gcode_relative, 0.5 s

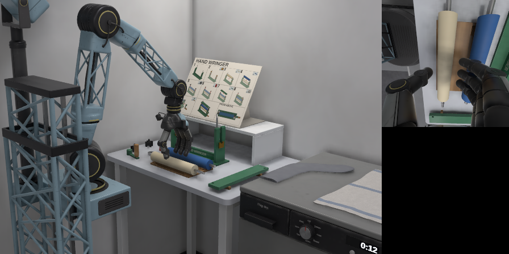R 498 -12 80, 0 1 -100, 100 -1 0, 58, tips 0 -42 176, 30 39 178, 0 39 178, -30 39 178. Camera -938 -1503 754, 69 67 -26, 70 -72 0

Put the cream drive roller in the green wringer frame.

G91 G1 X-0.1 Y0.5 Z-32.5 A-0.3 B-0.1 C0.0 S52.2
M100 (thumb) 0.0 3.6 0.3
M100 (index) 0.0 -4.4 -0.1
M100 (middle) 0.0 -4.4 -0.1
M100 (ring) 0.0 -5.1 0.0
